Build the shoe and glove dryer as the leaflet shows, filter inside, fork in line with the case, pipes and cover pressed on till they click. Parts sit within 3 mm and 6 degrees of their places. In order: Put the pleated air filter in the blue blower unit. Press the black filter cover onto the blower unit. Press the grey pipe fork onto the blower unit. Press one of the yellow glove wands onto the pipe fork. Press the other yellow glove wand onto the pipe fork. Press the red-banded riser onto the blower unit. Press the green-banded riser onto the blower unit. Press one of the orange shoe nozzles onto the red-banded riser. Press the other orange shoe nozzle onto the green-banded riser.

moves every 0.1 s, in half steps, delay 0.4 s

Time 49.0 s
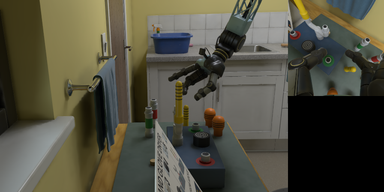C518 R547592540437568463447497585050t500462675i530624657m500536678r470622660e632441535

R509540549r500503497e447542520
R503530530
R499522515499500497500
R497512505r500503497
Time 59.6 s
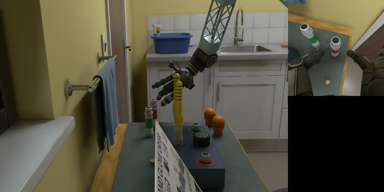C518 R520613587427567487482500598061t500457676i530622659m500541678r470625657e599466544

R470534494m500495500
R470534494t500505500i500503497m500495500
R471528495t500505500m500495500
R477522497501500498500t500505500m500495500e483524494
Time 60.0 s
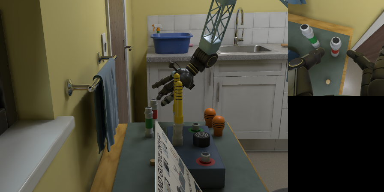C518 R520613587427567487482500598060t500457676i530622659m500540678r470625657e599467544

R483514498t500505500m500495500e488518492
R490510497t500505500m500495500
Rt500505500m500495500
Rt500505500m500495500
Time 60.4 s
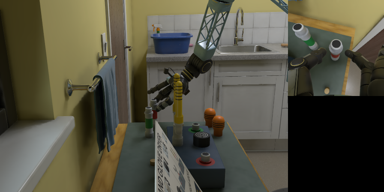C518 R514620586427568487482500598049t500462676i530621660m500535678r470625657e594473544

Rt500505500m500495500
Rt500505500m500495500
Rt500505500m500495500
Rt500501500m500498500
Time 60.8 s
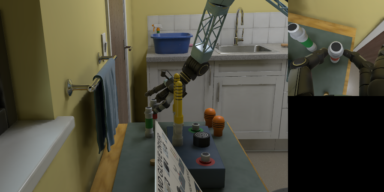C518 R511622585428568487482500598038t500468676i530621660m500529678r470625657e592476543

Rt500511496i500502498m500482493r500496503
R500496500t500522491i500498501m500466484r500493506
R500488500t500530487i500495504m500456476r500493506
R502474496499502502500i500494505r500492506
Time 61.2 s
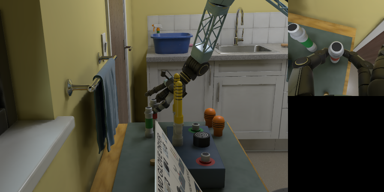C518 R511622585428568487482500598029t500472676i530621660m500524678r470625657e592476543

R506460492499504502500i500495504r500492506
R517452475499510502500i500496503r500492506
R534450450500518504500r500492505e552452441
R548452428501524507500i500497502r500492505e563448429
